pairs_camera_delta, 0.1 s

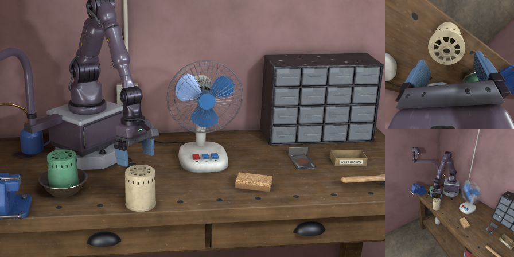R -166 80 1871, 4 95 32, -65 27 -71, 94. Camera 923, 1 -93 -37

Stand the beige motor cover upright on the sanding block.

position x=+11 y=+6 z=-1 rotation rx=-0.3 ry=-1.6 rz=-1.3
